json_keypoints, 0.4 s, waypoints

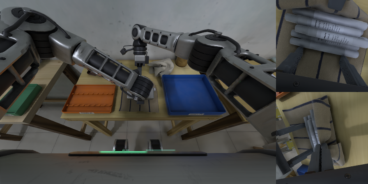R 455 -8 65, -51 1 -86, 86 0 -51, 2. L 363 -10 17, 39 0 -92, 0 -100 0, 80. Base. Head 0 56. Camera 111 0 440, 56 0 -83, 0 -100 0
{"right": {"points": [515.8, -9.1, 168.3, 445.3, -8.2, 70.5, 464.2, -8.3, 59.4]}, "left": {"points": [316.3, -10.5, 128.0, 362.9, -60.2, 17.3, 363.2, 39.5, 17.6]}, "base": [0.0, 0.0, 0.000], "head": [-0.001, 0.980]}

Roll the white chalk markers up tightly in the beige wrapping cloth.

{"right": {"points": [531.7, -8.6, 160.0, 463.2, -8.2, 61.0, 480.6, -8.3, 51.0]}, "left": {"points": [329.6, -10.9, 128.0, 376.3, -60.7, 17.4, 376.6, 39.1, 17.6]}, "head": [-0.003, 0.978]}
